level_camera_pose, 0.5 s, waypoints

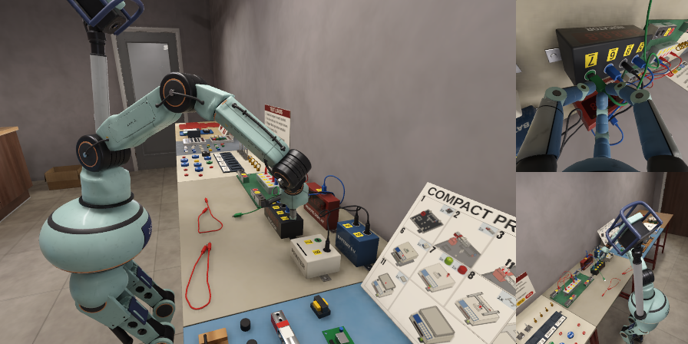R 114 395 795, 14 74 66, 13 -68 72, 10, tips 0 -19 146, 12 8 147, -4 3 142. Base. Camera 499, 0 33 94, 100 1 0
R529599449514574566513432572010t500500500i500500500m500500500 B500500500

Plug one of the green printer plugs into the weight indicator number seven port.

R529599449513574566513432573001t500500501i491497495m507499496
